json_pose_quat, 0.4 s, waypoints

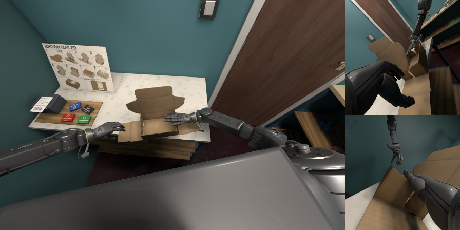R 414 -84 17, -1 60 -80, 24 78 58, 25, tips 46 87 63, 23 121 81, 3 129 85, -15 119 85, -33 103 72. L 385 224 98, 14 -32 -94, -40 84 -35, 54, tips 13 -6 104, 17 -72 105, 3 -72 105, -10 -73 102, -23 -74 92. Base. Camera 115 -11 668, 50 -10 -86, -19 -98 0
{"right": {"position": [0.414, -0.084, 0.017], "rotation": [0.041, -0.113, -0.942, -0.315], "gripper": 0.025, "thumb": [0.046, 0.087, 0.063], "index": [0.023, 0.121, 0.081], "middle": [0.003, 0.129, 0.085], "ring": [-0.015, 0.119, 0.085], "little": [-0.033, 0.103, 0.072]}, "left": {"position": [0.385, 0.224, 0.098], "rotation": [0.034, -0.217, 0.960, -0.176], "gripper": 0.054, "thumb": [0.013, -0.006, 0.104], "index": [0.017, -0.072, 0.105], "middle": [0.003, -0.072, 0.105], "ring": [-0.010, -0.073, 0.102], "little": [-0.023, -0.074, 0.092]}, "base": [0.000, 0.000, 0.000]}

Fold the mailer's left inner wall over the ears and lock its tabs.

{"right": {"position": [0.413, -0.083, 0.007], "rotation": [0.050, -0.116, -0.940, -0.316], "gripper": 0.028, "thumb": [0.051, 0.084, 0.064], "ring": [-0.015, 0.121, 0.082], "little": [-0.034, 0.100, 0.075]}, "left": {"position": [0.387, 0.290, 0.060], "rotation": [0.021, -0.081, 0.954, -0.287], "gripper": 0.053, "thumb": [0.013, -0.007, 0.104], "index": [0.018, -0.072, 0.105], "ring": [-0.010, -0.072, 0.102], "little": [-0.024, -0.074, 0.091]}}
